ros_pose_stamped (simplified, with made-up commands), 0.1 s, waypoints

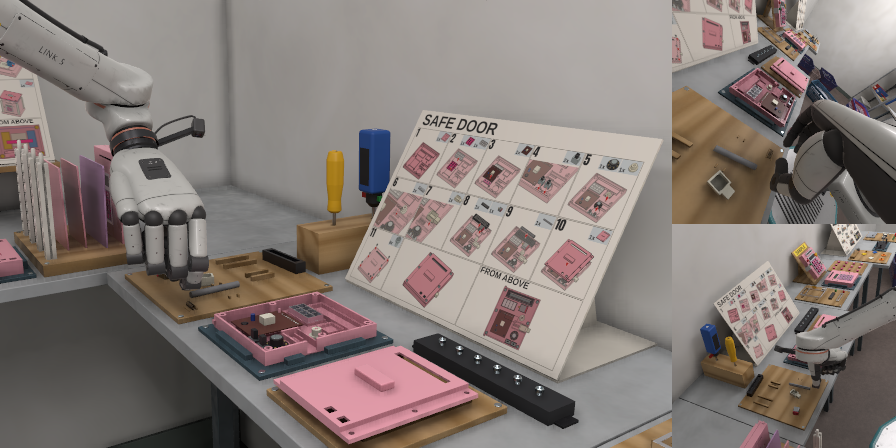R 429 -317 33, 0 0 -100, -84 -55 0, 12, tips 25 43 154, 25 90 157, 9 62 106, -14 57 94, -31 56 84. Base. Camera -509 -517 362, 97 -2 -25, -2 -100 1
pose: {position: {x: 0.4288, y: -0.3171, z: 0.0333}, orientation: {x: 0.879, y: -0.477, z: -0.001, w: 0.000}}
gripper: {position: 0.0117}
thumb: {thumb_x: 0.0245, thumb_y: 0.0432, thumb_z: 0.1544}
index: {index_x: 0.0246, index_y: 0.0903, index_z: 0.1567}
middle: {middle_x: 0.0089, middle_y: 0.0621, middle_z: 0.1057}
ring: {ring_x: -0.0140, ring_y: 0.0567, ring_z: 0.0938}
little: {little_x: -0.0307, little_y: 0.0559, little_z: 0.0840}
base: {forward: 0.0000, left: 0.0000, turn_left: 0.000}

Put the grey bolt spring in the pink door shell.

pose: {position: {x: 0.4298, y: -0.3193, z: 0.0292}, orientation: {x: 0.880, y: -0.476, z: 0.000, w: -0.001}}
gripper: {position: 0.0111}
thumb: {thumb_x: 0.0247, thumb_y: 0.0435, thumb_z: 0.1543}
index: {index_x: 0.0244, index_y: 0.0904, index_z: 0.1566}
middle: {middle_x: 0.0088, middle_y: 0.0621, middle_z: 0.1059}
ring: {ring_x: -0.0141, ring_y: 0.0569, ring_z: 0.0929}
little: {little_x: -0.0301, little_y: 0.0562, little_z: 0.0834}
base: {forward: 0.0004, left: 0.0010, turn_left: 0.000}
